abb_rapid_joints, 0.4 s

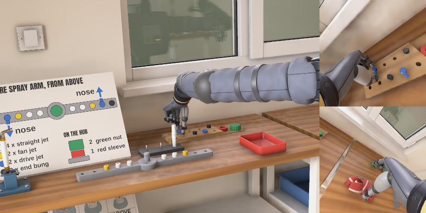R joints 87 40 -62 108 -118 98 -122, 559 -155 1052, 0 0 -100, 100 0 0, 96, tips 15 -12 123, 21 106 124, 4 106 125, -13 107 122, -28 104 102. L joints 79 42 -86 47 72 -47 24, 736 435 829, 0 0 -100, -98 -22 0, 18, tips 15 -24 124, 15 -69 125, 6 -43 74, -10 -40 66, -22 -39 60. Torso joints 616. Base. Camera -806 761 1314, 96 -16 -24, -18 -98 -6
T_ROB_R: MoveAbsJ [87.3,40.0,-62.5,107.9,-118.2,98.2,-121.5], vmax, fine, tool0;
T_ROB_R: g_MoveTo 96.0;
T_ROB_R: Set_thumb [15.0,-12.0,123.1];
T_ROB_R: Set_index [21.1,105.6,124.2];
T_ROB_R: Set_middle [4.0,106.3,125.3];
T_ROB_R: Set_ring [-12.5,106.7,121.6];
T_ROB_R: Set_little [-28.1,104.4,102.2];
T_ROB_L: MoveAbsJ [79.1,42.4,-86.1,47.3,72.0,-47.1,23.9], vmax, fine, tool0;
T_ROB_L: g_MoveTo 17.6;
T_ROB_L: Set_thumb [15.1,-23.6,123.9];
T_ROB_L: Set_index [14.8,-69.2,125.0];
T_ROB_L: Set_middle [6.0,-43.2,74.2];
T_ROB_L: Set_ring [-9.6,-40.4,66.2];
T_ROB_L: Set_little [-21.7,-38.9,59.7];
Set_torso [615.8];
Set_base [0.0,0.0,0.0];

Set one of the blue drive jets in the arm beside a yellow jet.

T_ROB_L: g_MoveTo 7.9;
T_ROB_L: Set_thumb [15.2,-30.1,123.9];
T_ROB_L: Set_index [15.0,-62.1,125.2];
T_ROB_L: Set_middle [5.8,-43.4,73.7];
T_ROB_L: Set_ring [-9.6,-40.4,66.4];
T_ROB_L: Set_little [-21.6,-38.9,59.7];
Set_base [0.1,0.0,0.0];
